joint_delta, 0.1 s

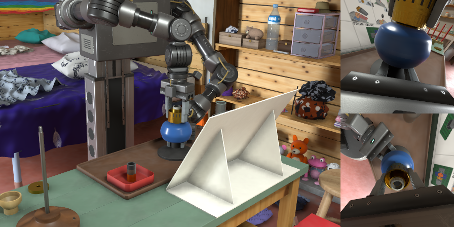R joints 100 9 -113 83 -70 13 59, 565 -97 143, 0 0 -100, 97 26 0, 56. L joints 47 14 -105 83 37 -19 -127, 563 -94 42, 69 -71 -14, -72 -70 0, 36. Torso joints 716. Camera 1628 -883 592, -77 55 -32, 58 82 2

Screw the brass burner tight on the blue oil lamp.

R497501503496497498778490 L505501502505488488506487
